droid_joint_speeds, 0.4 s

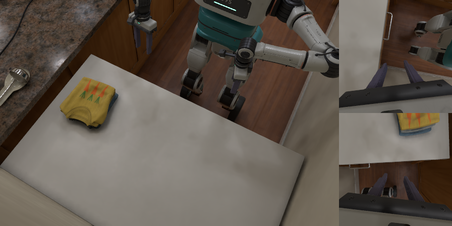R joints 92 82 -91 137 -97 80 67, 355 -290 941, 22 8 -97, -18 -98 -12, 60. L joints 102 49 -98 130 -83 86 10, 335 170 952, 0 0 -100, -94 -35 0, 60. Torso joints 362. Base. Camera 1093 274 2121, -38 -22 -90, -49 87 0

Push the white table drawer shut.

done
